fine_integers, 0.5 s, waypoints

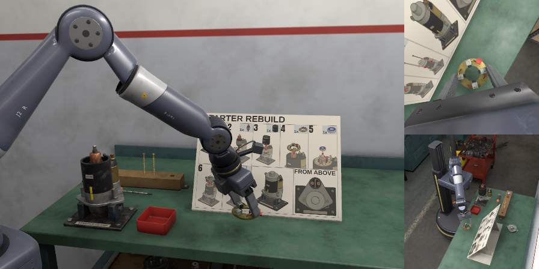R 483 -453 80, 35 -24 -91, -57 -82 0, 67. Camera -300 -674 495, 88 38 -27, 39 -92 -2
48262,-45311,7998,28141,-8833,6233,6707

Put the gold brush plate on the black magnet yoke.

46224,-33206,20112,30665,-367,6801,5768
